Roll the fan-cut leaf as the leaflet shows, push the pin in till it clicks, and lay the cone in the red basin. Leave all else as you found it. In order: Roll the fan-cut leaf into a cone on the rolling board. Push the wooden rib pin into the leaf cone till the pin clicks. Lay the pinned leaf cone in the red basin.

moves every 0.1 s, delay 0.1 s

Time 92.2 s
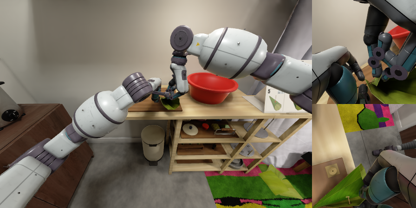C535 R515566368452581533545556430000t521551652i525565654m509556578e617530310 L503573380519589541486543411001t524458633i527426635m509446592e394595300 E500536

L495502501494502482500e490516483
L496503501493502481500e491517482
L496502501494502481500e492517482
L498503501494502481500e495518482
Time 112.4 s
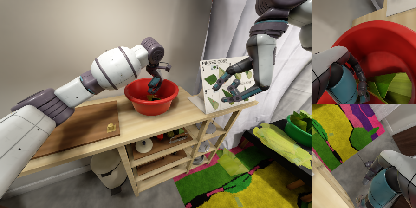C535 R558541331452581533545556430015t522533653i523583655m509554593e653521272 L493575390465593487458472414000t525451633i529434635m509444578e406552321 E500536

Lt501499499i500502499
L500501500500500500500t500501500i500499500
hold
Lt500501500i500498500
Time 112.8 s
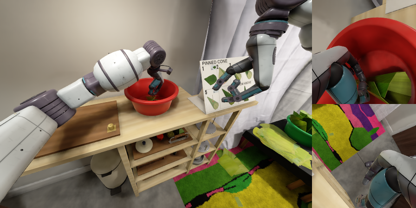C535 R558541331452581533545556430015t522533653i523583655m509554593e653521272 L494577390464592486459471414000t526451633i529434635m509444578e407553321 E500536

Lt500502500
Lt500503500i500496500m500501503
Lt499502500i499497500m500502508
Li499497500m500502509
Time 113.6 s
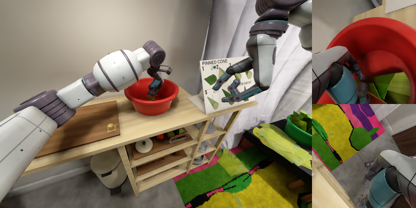C535 R558541331452581533545556430015t522533653i523583655m509554593e653521272 L493577390464592486458471414000t525454633i527429635m509446590e407553321 E500536

L499507496m499500501
L500507496
L500505498
L500504499
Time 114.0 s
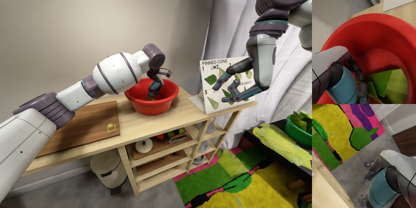C535 R558541331452581533545556430015t522533653i523583655m509554593e653521272 L493580389464592486458471414000t525454633i527429635m508446592e406555320 E500536

Lt500501501
Lt499501501
hold
hold
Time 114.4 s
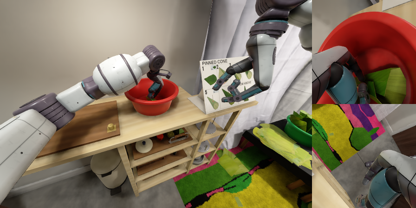C535 R558541331452581533545556430015t522533653i523583655m509554593e653521272 L493581388464592486458471414000t524455633i527429635m508446592e406556320 E500536

hold
hold
L500494503t500503500i500497501
L501488506t500502500i500498501
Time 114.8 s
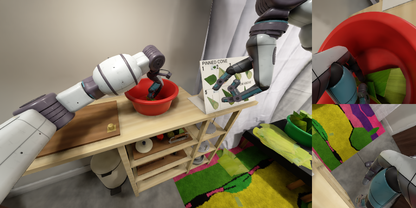C535 R558541331452581533545556430015t522533653i523583655m509554593e653521272 L493581388464592486458471414000t524455634i527429635m508446592e406556320 E500536

L502482509t500505499i499495500e506486504
L502479510t500501500i499499500
L502475512t500503500i499496500
L502473511t500506500i499494500
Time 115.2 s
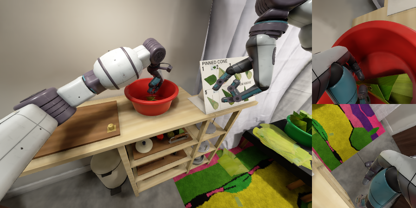C535 R558541331452581533545556430015t522533653i523583655m509554593e653521272 L494574392464592486458471414003t524459633i527425635m508446592e408552322 E500536

L501464502t501509501i499491500
L501455490
L500451480t500504500e494465500
L501453473e486450496
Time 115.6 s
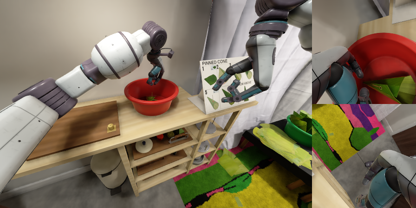C535 R558541331452581533545556430015t522533653i523583655m509554593e653521272 L494558391464592486458471414015t524467634i526417635m508446592e411544323 E500536

L501456468e481441492
L502460464e483445490
L503465461e484451488
L504467459e485451485
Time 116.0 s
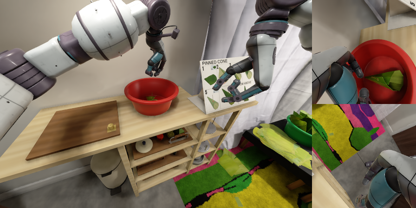C535 R558541331452581533545556430015t522533653i523583655m509554593e653521272 L495541378463592487458472414016t524467633i526416635m508446592e405523321 E500535

L504470456e488458486
L504473457e490462486
L502484471e494477491
hold
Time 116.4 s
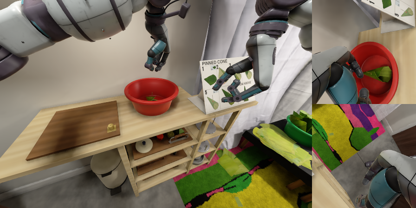C535 R558541331452581533545556430015t522533653i523583655m509554593e653521273 L496530361464592488458472414016t524467633i526416635m508446592e399506315 E500536

hold
L500502502
hold
hold
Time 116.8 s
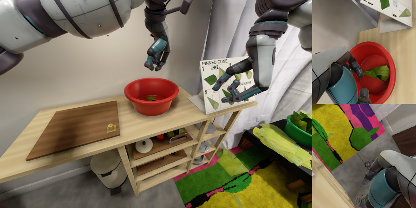C535 R558541331452581533545556430015t522533653i523583655m509554593e653521272 L496530360464592487458471414016t524467633i526416635m508446592e399504314 E500536

hold
hold
hold
hold
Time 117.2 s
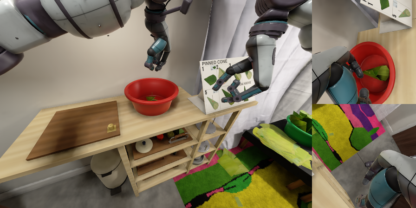C535 R558541331452581534545556430015t522533653i523583655m509554593e653521272 L496530360464592487459471414016t524467633i526416635m508446592e399504314 E500536

hold
hold
hold
hold
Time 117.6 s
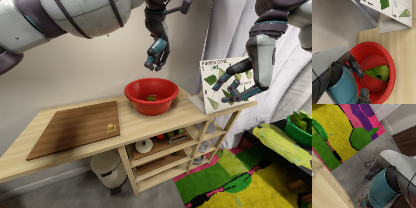C535 R558541331452581533545556430015t522533653i523583655m509554593e653521272 L496530360464592487459471414016t524467633i526416635m508446592e399504314 E500536

hold
hold
hold
hold
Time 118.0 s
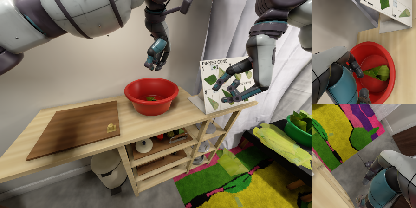C535 R558541331452581533545556430015t522533653i523583655m509554593e653521272 L496530360464592486459471414016t524467633i526416635m508446592e399504314 E500536

done
